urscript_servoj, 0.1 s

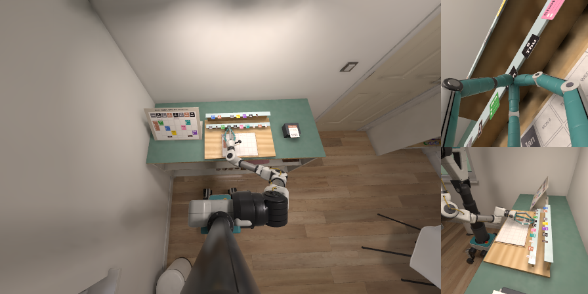R joints 26 30 -78 78 -59 -54 -62, 658 -95 68, 98 1 -21, -21 0 -98, 1, tips 0 -9 200, 5 3 199, -5 2 199. Torso joints 494. Base. Camera 32 -8 1194, 38 -1 -93, -2 -100 0
servoj([0.4623, 0.5151, -1.3568, 1.3535, -1.0280, -0.9510, -1.0788])
rq_move(254)
set_thumb([0.000, -0.009, 0.200])
set_index([0.005, 0.003, 0.199])
set_middle([-0.005, 0.002, 0.199])
set_torso([0.494])
set_base([0.000, 0.000, 0.0000])

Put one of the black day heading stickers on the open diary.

servoj([0.4626, 0.5218, -1.3530, 1.3755, -1.0140, -0.9542, -1.0991])
rq_move(255)
set_thumb([0.000, -0.004, 0.198])
set_index([0.004, 0.002, 0.198])
set_middle([-0.002, 0.002, 0.198])
